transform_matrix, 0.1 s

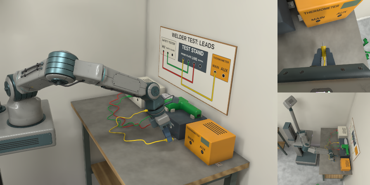R 607 -335 881, 35 -18 -92, -12 -98 14, 13. Base. Camera 114 -1236 1482, 34 87 -36, 93 -36 1
matrix: 0.930 -0.119 0.349 0.607 -0.060 -0.983 -0.176 -0.335 0.364 0.143 -0.920 0.881; gripper: 0.013
base: 0.000 0.000 0.000

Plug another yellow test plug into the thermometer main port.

matrix: 0.925 0.044 0.376 0.632 0.102 -0.986 -0.134 -0.342 0.365 0.162 -0.917 0.871; gripper: 0.000
